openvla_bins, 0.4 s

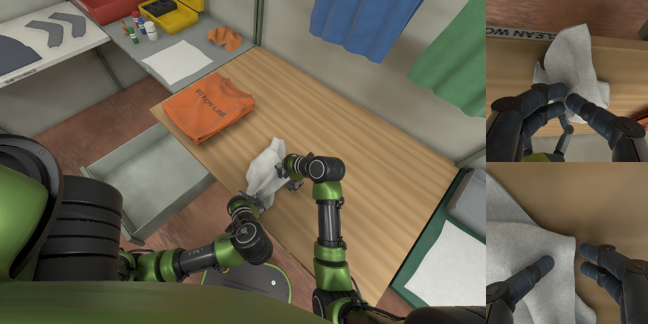R 157 67 803, -9 42 90, 68 69 -26, 27, tips 0 -23 146, 12 21 147, -12 21 147. L 33 129 711, 28 -3 96, -74 -64 20, 0, tips 0 8 143, 12 -8 145, -12 -8 145. Base. Head 15 60. Camera 1557, 0 -50 -87

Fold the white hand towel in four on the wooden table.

128 131 133 128 128 128 54 128 128 128 128 128 128 128 128 128 128 128 128 128 128 128 0 128 128 128 128 128 128 128 128 128 128 128 128 128 128
